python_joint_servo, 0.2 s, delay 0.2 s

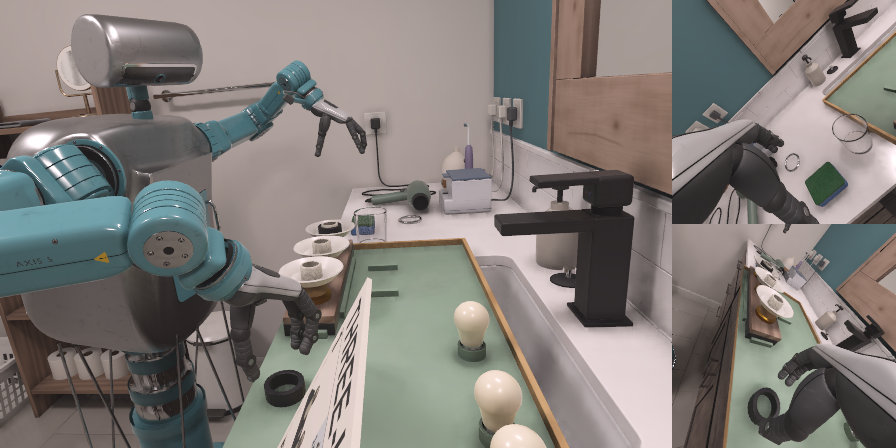R joints 131 94 -122 115 108 -59 -36, 413 -377 72, 0 0 -100, 62 78 0, 57, tips 15 10 124, 24 83 125, 7 83 126. L joints 124 81 -83 129 -95 87 -132, 428 333 227, 0 0 -100, -100 0 0, 96, tips 15 12 123, 21 -106 124, 4 -106 125. Torso joints 256. Base. Camera 567 -836 368, -14 95 -28, 99 11 -9
right.servo_j([2.293, 1.646, -2.137, 2.007, 1.892, -1.026, -0.627])
right.gripper.move(0.057)
right.move_thumb(0.015, 0.010, 0.124)
right.move_index(0.024, 0.083, 0.125)
right.move_middle(0.007, 0.083, 0.126)
left.servo_j([2.160, 1.422, -1.451, 2.255, -1.663, 1.511, -2.308])
left.gripper.move(0.096)
left.move_thumb(0.015, 0.012, 0.123)
left.move_index(0.021, -0.106, 0.124)
left.move_middle(0.004, -0.106, 0.125)
torso.move(0.256)
base.move(0.000, 0.000, 0.000)

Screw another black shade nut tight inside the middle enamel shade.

right.servo_j([2.227, 1.622, -2.184, 1.982, 1.894, -0.927, -0.687])
right.gripper.move(0.061)
right.move_thumb(0.015, 0.009, 0.124)
right.move_index(0.024, 0.084, 0.125)
right.move_middle(0.007, 0.085, 0.126)
